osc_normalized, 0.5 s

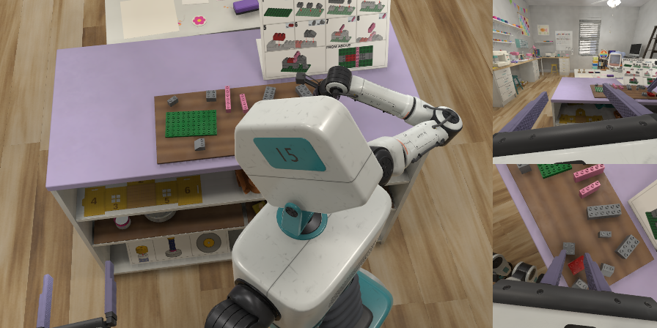R 342 -402 867, 35 6 -94, 19 -98 0, 42. L 395 355 1065, 74 -67 -10, -65 -74 16, 128. Base. Camera -164 439 2182, 35 -40 -85, -77 -64 -1

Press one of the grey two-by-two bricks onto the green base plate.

[0.084, 0.104, -0.039, 0.002, -0.001, 0.134, 0.35, 0.000, 0.000, 0.000, 0.000, 0.000, 0.000, -1.00, 0.000, 0.000, 0.000]
